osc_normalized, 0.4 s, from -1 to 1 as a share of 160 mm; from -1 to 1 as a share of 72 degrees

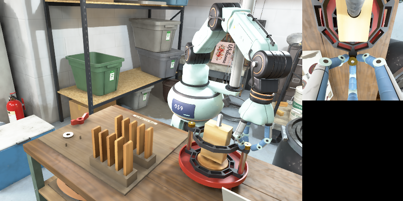R 475 428 168, -1 -3 -100, -85 53 -1, 21, tips 0 -18 147, 16 10 146, -16 9 146. Base. Camera 1121 528 549, -74 -54 -39, -60 80 4

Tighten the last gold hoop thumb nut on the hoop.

[-0.001, -0.001, -0.003, 0.000, 0.000, -0.069, 0.95, 0.000, 0.057, -0.029, -0.069, -0.045, -0.046, 0.066, -0.040, -0.040, 0.000, 0.000, 0.000]
